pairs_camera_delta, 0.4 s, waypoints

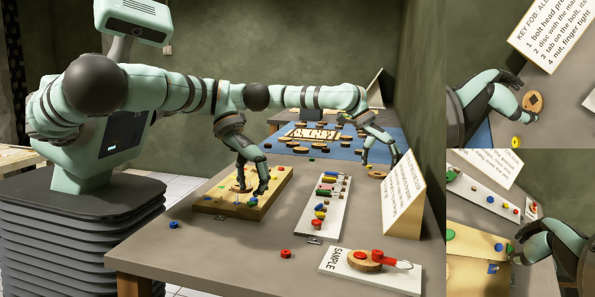R 56 80 771, -1 97 23, 66 18 -73, 30, tips 13 18 104, 20 61 105, 6 61 105. L 432 43 1050, -1 97 23, -84 -13 52, 61, tips 12 -3 104, 20 -76 105, 5 -76 105. Base. Camera 1118, 1 -97 -23

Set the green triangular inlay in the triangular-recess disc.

R: position x=+0 y=+25 z=+6 rotation rx=-0.1 ry=-0.1 rz=+0.0 grip=-1 thumb thumb_x=+0 thumb_y=+1 thumb_z=+0 index index_x=+0 index_y=+0 index_z=+0 middle middle_x=+0 middle_y=-1 middle_z=+0 | L: position x=+0 y=+0 z=+0 grip=+1 thumb thumb_x=+0 thumb_y=+0 thumb_z=+0 index index_x=+0 index_y=+0 index_z=+0 middle middle_x=+0 middle_y=+0 middle_z=+0 | base forward=+0 left=+0 turn_left=+0.0
